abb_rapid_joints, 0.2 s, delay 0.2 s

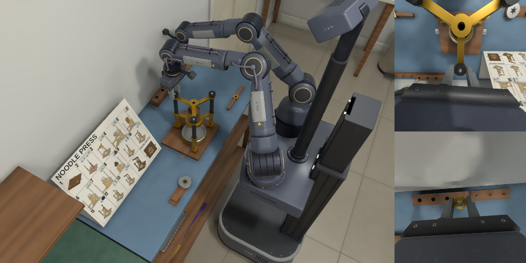R joints -15 54 -21 59 -4 50 3, 696 -186 938, 34 0 -94, 1 -100 0, 29. L joints -59 58 -77 73 36 85 167, 517 78 1051, 0 0 -100, 8 100 0, 29. Torso joints 498. Base. Camera -28 857 2077, 29 -51 -81, -87 -48 -1
T_ROB_R: MoveAbsJ [-15.0,54.4,-21.4,58.8,-4.1,49.5,3.0], vmax, fine, tool0;
T_ROB_R: g_MoveTo 29.0;
T_ROB_L: MoveAbsJ [-59.1,58.1,-77.4,73.2,36.4,85.3,166.7], vmax, fine, tool0;
T_ROB_L: g_MoveTo 28.7;
Set_torso [498.2];
Set_base [0.0,0.0,0.0];

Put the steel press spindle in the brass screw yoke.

T_ROB_R: MoveAbsJ [-15.1,54.2,-21.4,58.6,-4.2,49.9,3.1], vmax, fine, tool0;
T_ROB_R: g_MoveTo 0.0;
T_ROB_L: MoveAbsJ [-59.0,57.2,-76.0,73.2,35.1,84.8,161.4], vmax, fine, tool0;
T_ROB_L: g_MoveTo 0.0;
